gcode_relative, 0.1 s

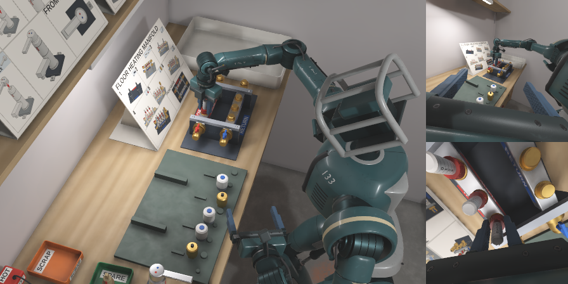R 470 -437 902, 0 0 -100, -82 57 0, 27. L 321 160 1113, 23 -97 -7, -97 -22 -12, 110. Base. Camera 430 953 2241, 0 -68 -74, -100 -5 4

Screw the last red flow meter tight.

T1 G91 G1 X0.0 Y0.0 Z0.0 A0.0 B0.0 C0.0 S35.8
